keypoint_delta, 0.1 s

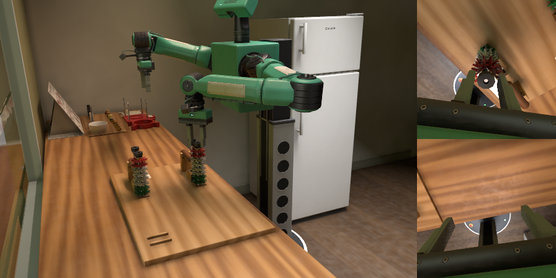R -295 270 1703, 0 100 0, -33 0 95, 110. L -55 403 1263, 2 100 -1, -88 2 47, 37. Base. Camera 580, -1 30 96, 100 4 0

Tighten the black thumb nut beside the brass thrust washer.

R500500500499500500499500500 L500500500494500472507500528 B500500500
